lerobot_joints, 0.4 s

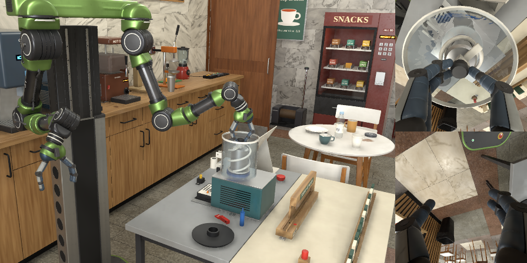R joints -3 -36 143 -41 -98 -91, 268 -284 1032, 18 0 -98, 3 100 1, 100, tips 0 -59 145, 12 58 147, -12 58 146. L joints 32 14 109 -11 -87 -165, 493 500 1091, -2 -3 -100, 64 77 -3, 27, tips 0 21 144, 12 -23 147, -12 -22 147. Torso joints 773. Base. Camera 1527 -826 1623, -68 68 -29, 70 71 3
{"right_j1.pos": -2.7, "right_j2.pos": -35.8, "right_j3.pos": 142.7, "right_j4.pos": -40.7, "right_j5.pos": -98.0, "right_j6.pos": -91.0, "right_grip.pos": 79, "right_thumb_x.pos": 0.0, "right_thumb_y.pos": -59.0, "right_thumb_z.pos": 145.5, "right_index_x.pos": 11.5, "right_index_y.pos": 58.1, "right_index_z.pos": 146.7, "right_middle_x.pos": -11.5, "right_middle_y.pos": 57.7, "right_middle_z.pos": 146.4, "left_j1.pos": 32.0, "left_j2.pos": 14.3, "left_j3.pos": 108.9, "left_j4.pos": -11.0, "left_j5.pos": -86.6, "left_j6.pos": -164.6, "left_grip.pos": 21, "left_thumb_x.pos": 0.0, "left_thumb_y.pos": 21.4, "left_thumb_z.pos": 144.2, "left_index_x.pos": 11.5, "left_index_y.pos": -23.0, "left_index_z.pos": 146.8, "left_middle_x.pos": -11.5, "left_middle_y.pos": -21.8, "left_middle_z.pos": 146.6, "t1.pos": 772.6, "forward.pos": 0.0, "left.pos": 0.0, "turn_left.pos": 0.0}

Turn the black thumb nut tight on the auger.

{"right_j1.pos": -2.7, "right_j2.pos": -35.7, "right_j3.pos": 142.7, "right_j4.pos": -40.7, "right_j5.pos": -98.0, "right_j6.pos": -91.0, "right_grip.pos": 79, "right_thumb_x.pos": 0.0, "right_thumb_y.pos": -59.3, "right_thumb_z.pos": 145.4, "right_index_x.pos": 11.5, "right_index_y.pos": 57.6, "right_index_z.pos": 146.5, "right_middle_x.pos": -11.5, "right_middle_y.pos": 58.0, "right_middle_z.pos": 146.4, "left_j1.pos": 27.9, "left_j2.pos": 17.9, "left_j3.pos": 103.9, "left_j4.pos": -33.7, "left_j5.pos": -99.9, "left_j6.pos": -129.1, "left_grip.pos": 26, "left_thumb_x.pos": 0.0, "left_thumb_y.pos": 24.4, "left_thumb_z.pos": 144.2, "left_index_x.pos": 11.5, "left_index_y.pos": -25.4, "left_index_z.pos": 146.6, "left_middle_x.pos": -11.5, "left_middle_y.pos": -24.8, "left_middle_z.pos": 146.6, "t1.pos": 772.6, "forward.pos": 0.1, "left.pos": 0.1, "turn_left.pos": 0.0}
